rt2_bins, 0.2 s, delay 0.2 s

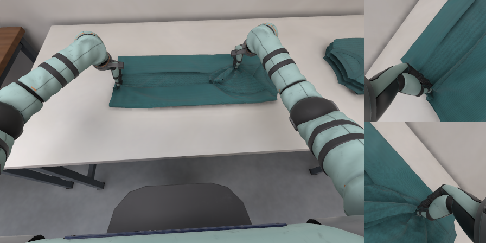R 664 -263 831, -10 1 -100, 100 1 -10, 0, tips 13 31 105, 18 40 105, 3 37 104. L 587 222 829, -31 2 -95, -95 7 31, 0, tips 11 -36 105, 18 -40 105, 3 -40 105. Base. Head -3 56. Camera 117 -4 1372, 47 -3 -88, -5 -100 1

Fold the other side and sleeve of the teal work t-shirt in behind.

0 128 128 128 128 128 128 255 128 128 128 128 128 128 128 128 128 129 129 128 128 128 128 255 128 128 128 128 128 128 128 128 128 128 128 128 128 128
